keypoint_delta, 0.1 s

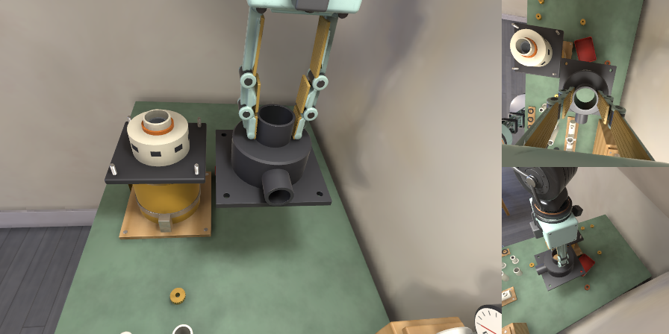R 60 249 359, 1 100 0, 99 -1 10, 58. Camera 581, 7 70 71, 100 -9 0

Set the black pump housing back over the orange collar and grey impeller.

R459467518507499500488500498
